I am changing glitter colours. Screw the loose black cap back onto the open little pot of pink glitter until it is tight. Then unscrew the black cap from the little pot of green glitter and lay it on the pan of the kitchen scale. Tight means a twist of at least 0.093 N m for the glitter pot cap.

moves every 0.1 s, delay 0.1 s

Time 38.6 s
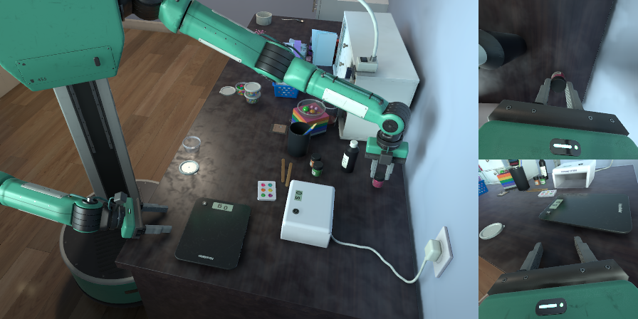C542 R449712420588539527529499404066e313680434 L609703454506600498595494469031e526630501

hold
hold
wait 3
L498497501
hold
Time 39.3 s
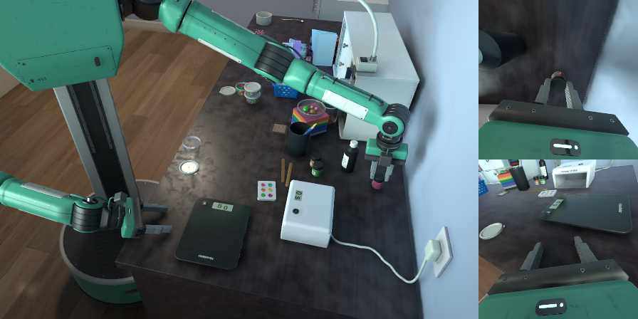C542 R449712420588539527529499404066e313680434 L609703453506600498595494469031e526629499

L498497501
hold
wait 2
L498499501
L498501501
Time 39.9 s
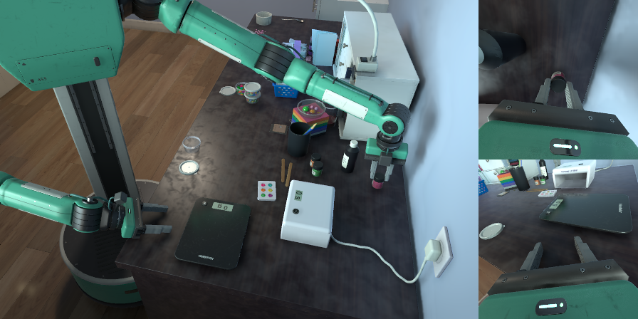C542 R449712420588539527529499404066e313680434 L609703453506600498595494469031e526629500

L498503501
L498503501
L498502501
L498502501
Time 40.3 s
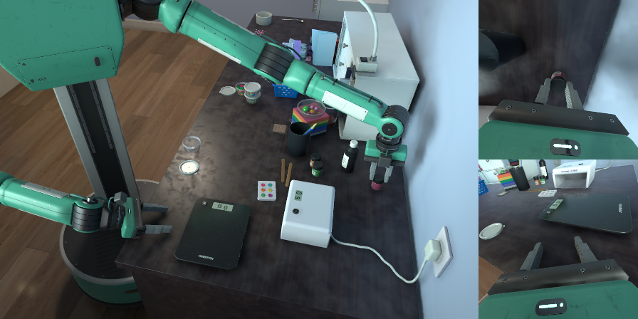C542 R449712420588539527529499404066e313680434 L609705453506600498595494469031e526630499

L498498501
hold
hold
hold
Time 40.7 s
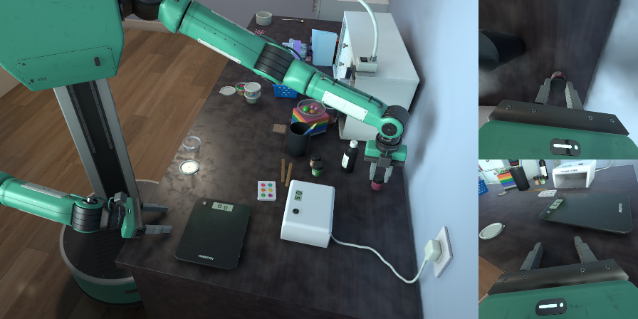C542 R449712420588539527529500404066e313680434 L609705453506600498595494469031e526630499

hold
hold
L498498501500500500515
hold
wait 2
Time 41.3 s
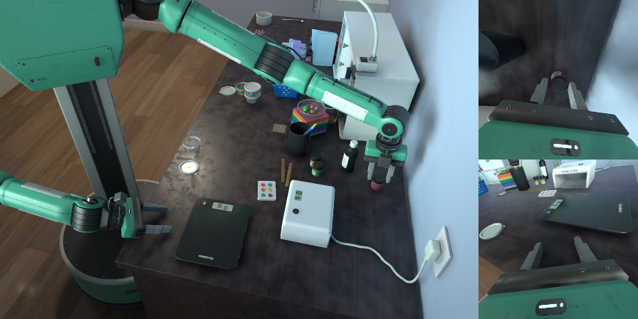C542 R449712420588539527529499404066e313680434 L609705453506600498595494469046e526630499

L498497500
L498493500
L497488501500500499504
L492482502499500498500
L485478502498499496500
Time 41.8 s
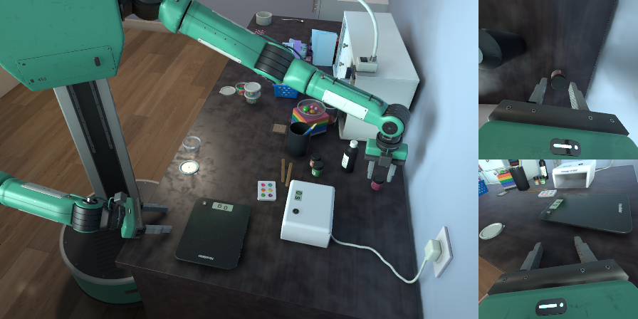C542 R449712420588539527529500404066e313680434 L609703453506600498595494469046e526630501

L475477502498499494500
L466479502497499492500
L457482503497499493500
L450484505497499494500
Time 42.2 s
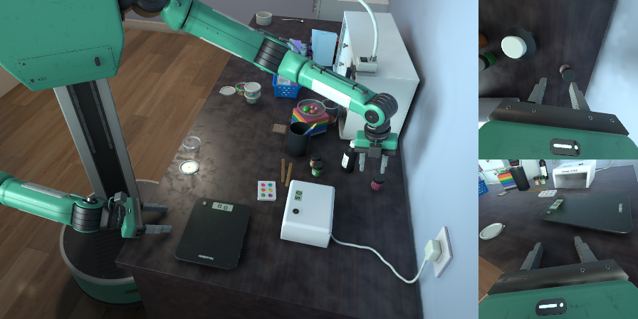C542 R449712420588539527529499404066e313680434 L600695454515599496594485470050e525633521

L447490511499499500500
L448496519501499506500
L453503526503499511500
L458509531504499513500
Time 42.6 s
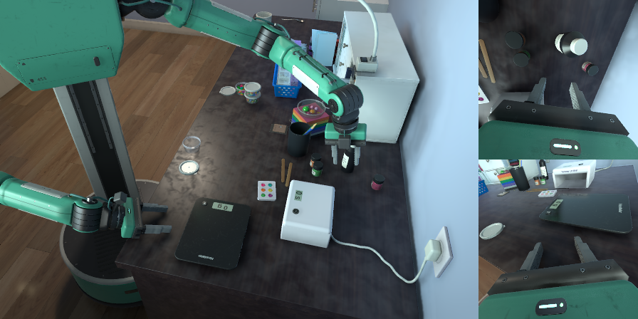C542 R449712420588539527529500404066e313680434 L579690458517598495594482472050e523630541

L468513527504499511500
L477514520503499509500
L487512510
L495509504
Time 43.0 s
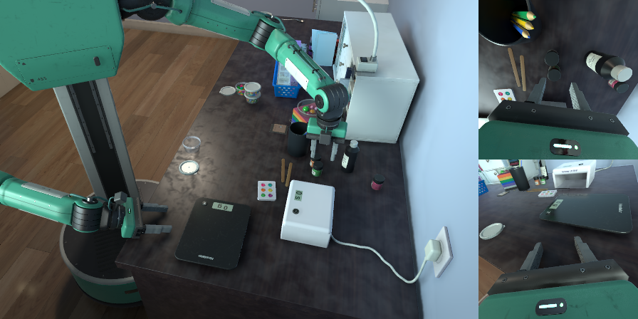C542 R449712420588539527529499404066e313680434 L565695468502600500596498473050e521628550

L498504501
L499500501
L499499501
hold
hold
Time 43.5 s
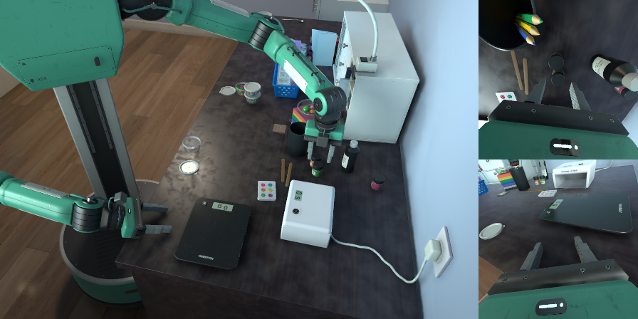C542 R449712420588539527529499404066e313680434 L564698469500600500596500473050e520629550

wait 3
L500499500
hold
L499499501
hold
L499499501500500500492
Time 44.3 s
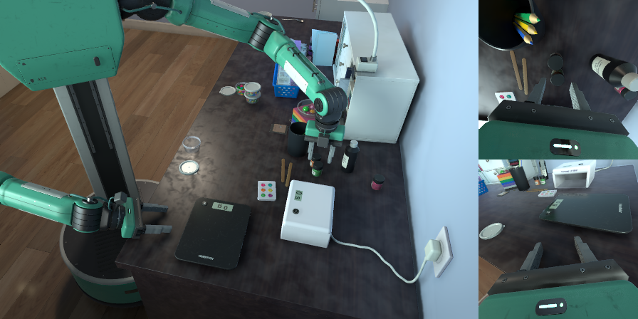C542 R449712420588539527529500404066e313680434 L565698469500600500596500473050e520629550

L499501500
L498505500
L498510500
L499513500
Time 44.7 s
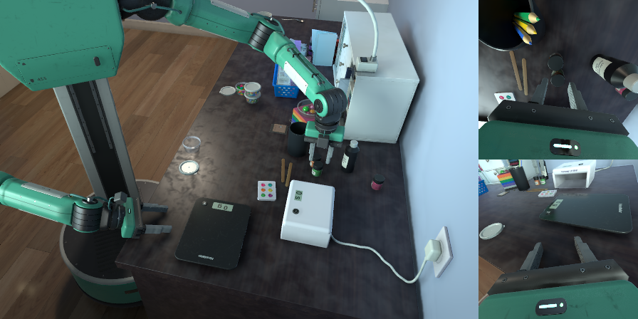C542 R449712420588539527529499404066e313680434 L564700469500600500596500473042e520630550

L499511501
L499507501
L499503500
hold
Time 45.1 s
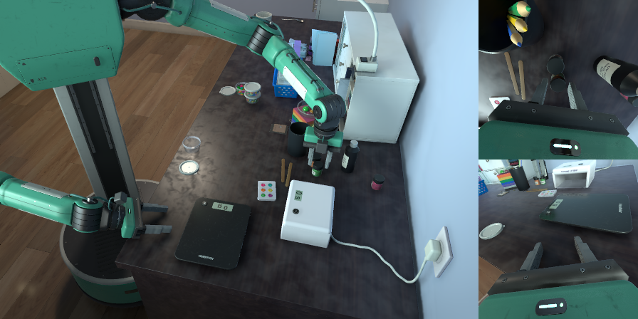C542 R449712420588539527529499404066e313680434 L565705469500600500596500473042e519633549

hold
L499498501500500500460
L499498501500500500460
L499498501500500500460
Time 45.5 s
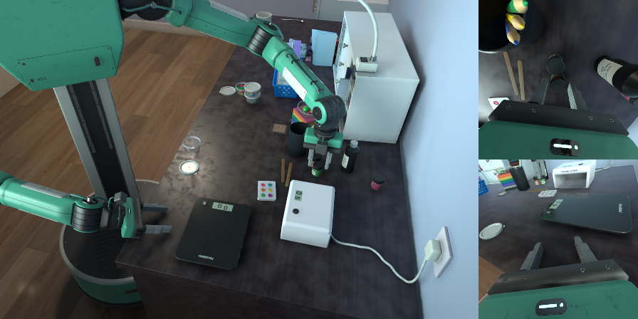C542 R449712420588539527529499404066e313680434 L564705469500600500596500473041e519633548

hold
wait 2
L499494500
L498489498499500499500
L492483496499499497500
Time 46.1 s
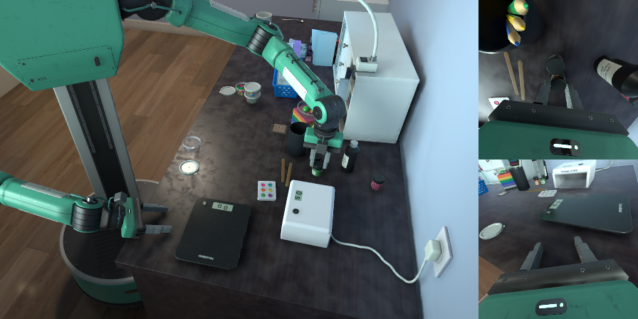C542 R449712420588539527529499404066e313680434 L565704469500600500596500473031e519633548

L484480493498499495500
L472479490497500491500
L460481486495501487500
L450486483492502485500e489505517
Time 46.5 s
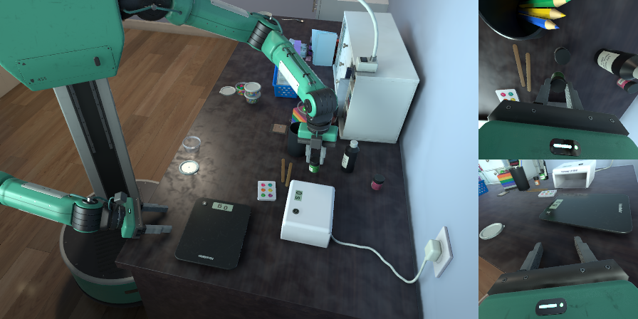C542 R449712420588539527529500404066e313680434 L561698466506600498596494474031e519629552

L445489480490503485500
L444491477491508486500
L443492474493513488500
L443494473497518491500
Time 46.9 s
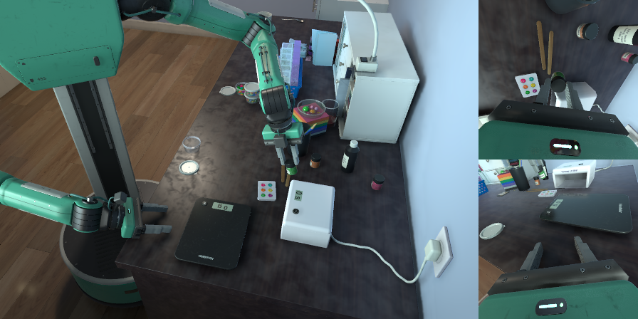C542 R449712420588539527529499404066e313680434 L537693457529595485590468470031e515632558

L441495473500522494500
L442495473502524496500e497521476
L441496473503525498500e495526472
L440496472503525498500
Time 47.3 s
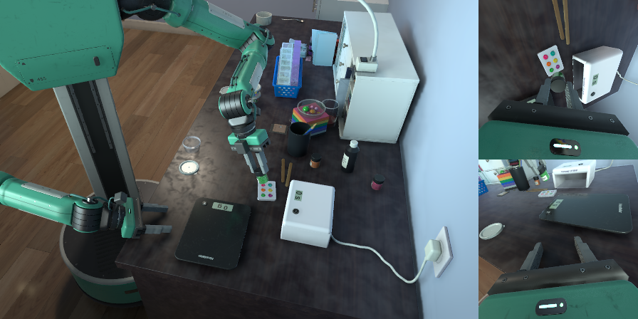C542 R449712420588539527529499404066e313680434 L513691445532591474574459447031e514640551

L440497473503525498500
L440498474505525500500
L440501475509524502500
L439503476513524504500
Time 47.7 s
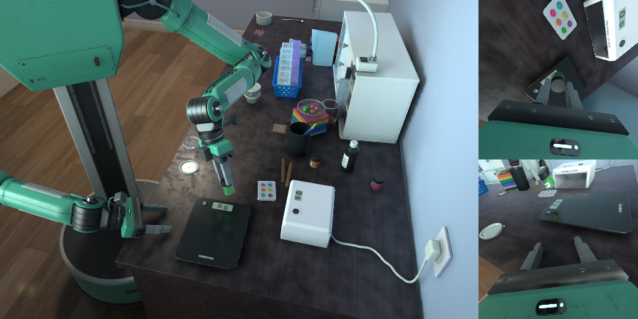C542 R449712420588539527529499404066e313681434 L489690433524592469549461422031e511651535

L439506477516525506500e479526439
L441507479517525507500
L443508482517523506500
L454511486514518505500
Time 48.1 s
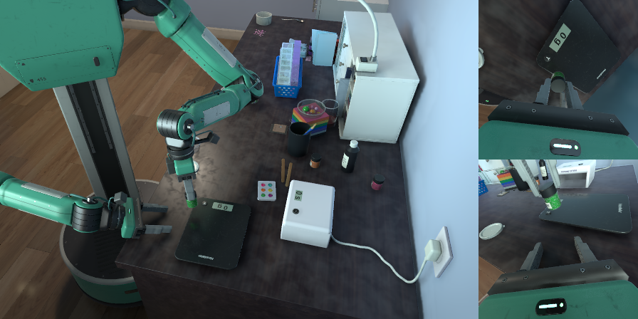C542 R449712420588539527529499404066e313680434 L464692423508598484519483403031e503661511

L466516489511514504500e486504465
L482520494506508502500e499497481
L492520498502503501500e503497494
L498516501
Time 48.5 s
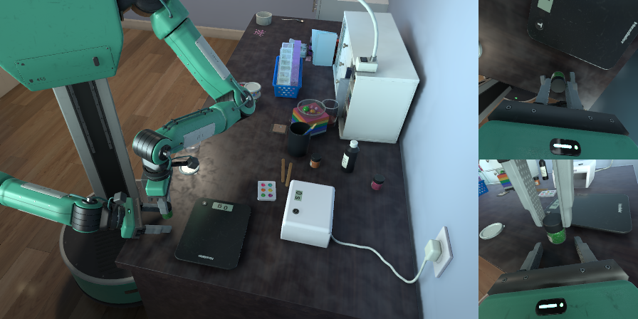C542 R449712420588539527529500404066e313680434 L449699418501600500498500400031e498663495

L499511501
hold
hold
L500499501
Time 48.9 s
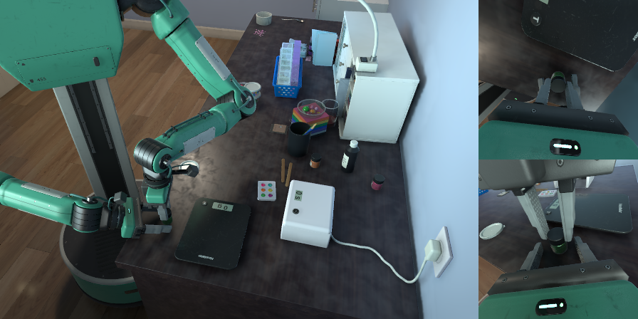C542 R449712420588539527529499404066e313680434 L449704418500600500498500400031e498664496

hold
hold
hold
R499499501500500500476 L500500501
L500501502
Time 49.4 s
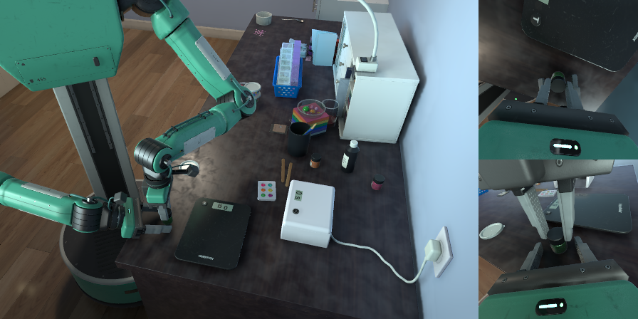C542 R449712420588539527529499404066e313680434 L449704418500600500498500400031e498664496

L501502502
L500502502
hold
L499500501
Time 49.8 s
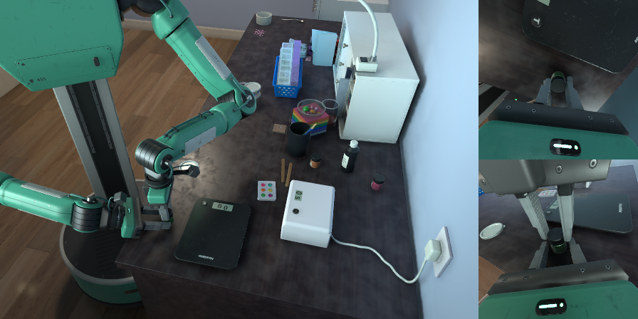C542 R449712420588539527529500404042e313680434 L449705419500600500498500400031e498664497

R500499500500500500460
R500499500500500500460
R499499500500500500466
R499499501
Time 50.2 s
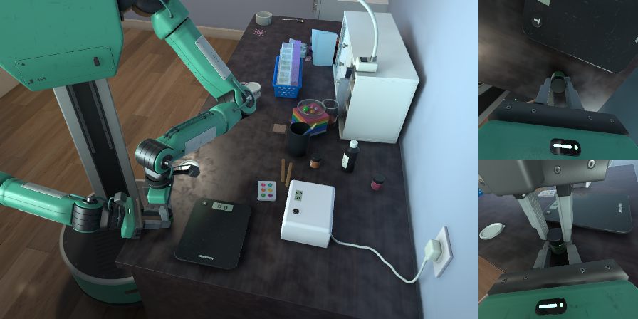C542 R449712420588540527529500404031e313680434 L449705419500600500498500400031e498664497

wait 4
L499500501500484500500
L499500501500465500500
L500500500500452500500
L500499500500445500500
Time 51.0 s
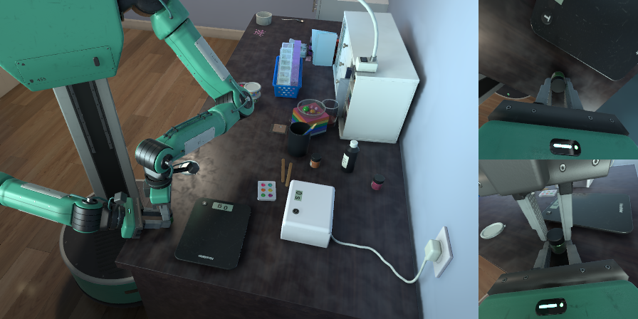C542 R449712420588539528530500405031e313680434 L449705419500600500512500401031e495666498

L500499500499442500500e466523511
L500500500499442500500
L500500501500443500500
L500500500500444500500
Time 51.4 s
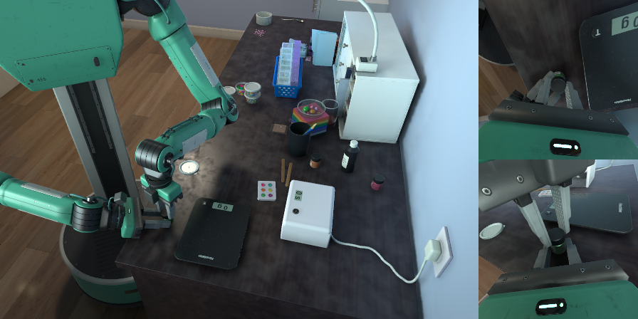C542 R449712420588540527529500404031e313680434 L449705419500600500585500447031e482675502

L500500500499444500500
L500500500499444500500
L500500501499443500500
L500500501499443500500
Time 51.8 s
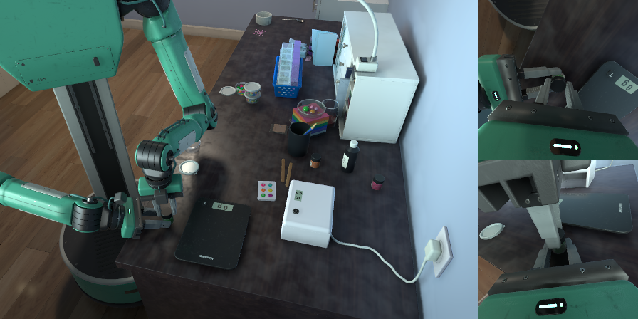C542 R449712420588540527529500404031e314680434 L449705419500600500597500524031e465682505

L500500501500443500500e468506500
R499499500 L500500500500444500500e488501499
L500500500499449500500e500500499
L500500500499457500510e503500500
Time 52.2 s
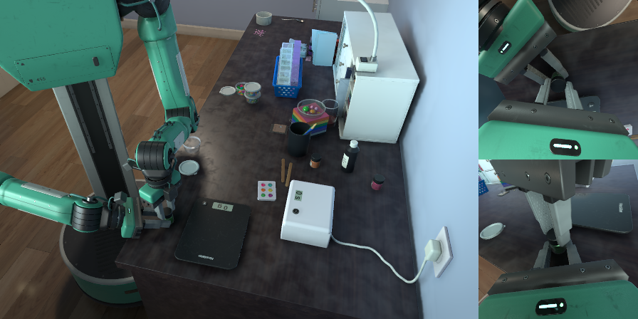C542 R449712420588540527530500404031e314680434 L449705419500600501548499588031e451685505

L500500500499475500500
L500500500499491500500
hold
L499498501500503500500
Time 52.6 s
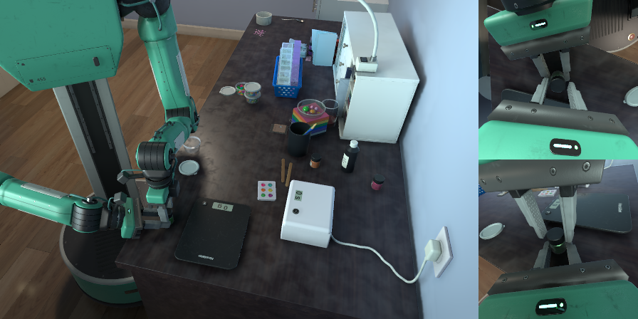C542 R449712420588539527529500404031e313680434 L449705419500600500509500600041e451685505

L500498500500518500500
L500498500500535500500e534493498
L500498500500548500500
L500498501500554500500
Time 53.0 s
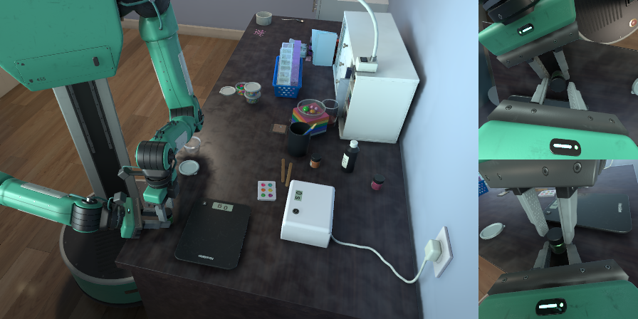C542 R449712420588539527529500404031e313680434 L449705419500600500533500594041e458684505

L499499501500556500500
L499499501500557500500
L499499500500557500500
L499499500500558500500
